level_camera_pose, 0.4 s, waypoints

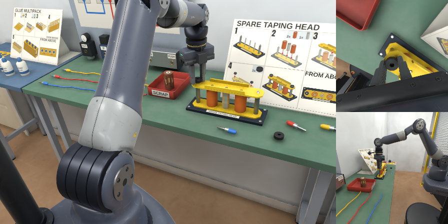R 66 451 869, 0 100 0, 93 0 38, 28. Camera 565, -5 56 83, 100 9 0
R516613467500600500593500538028

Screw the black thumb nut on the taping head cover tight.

R516612467500600500598500479043
